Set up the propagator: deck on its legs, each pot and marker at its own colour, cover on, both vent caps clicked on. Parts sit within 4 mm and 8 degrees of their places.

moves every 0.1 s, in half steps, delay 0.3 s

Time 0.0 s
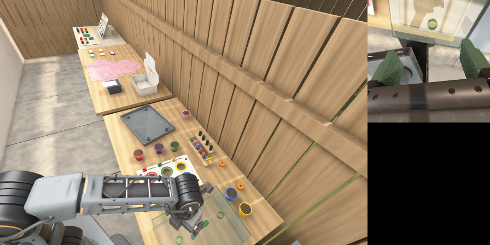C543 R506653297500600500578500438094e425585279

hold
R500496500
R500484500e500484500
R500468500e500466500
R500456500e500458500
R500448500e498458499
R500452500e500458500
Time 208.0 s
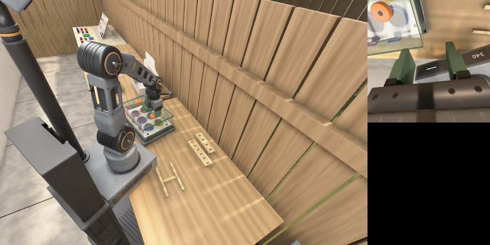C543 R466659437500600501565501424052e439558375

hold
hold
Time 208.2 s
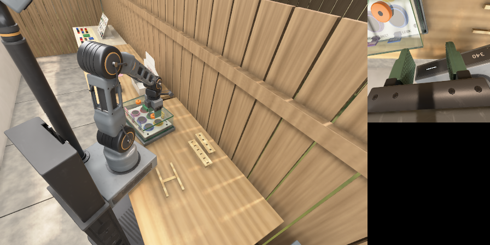C543 R466659437500600501565501424052e439558375

done
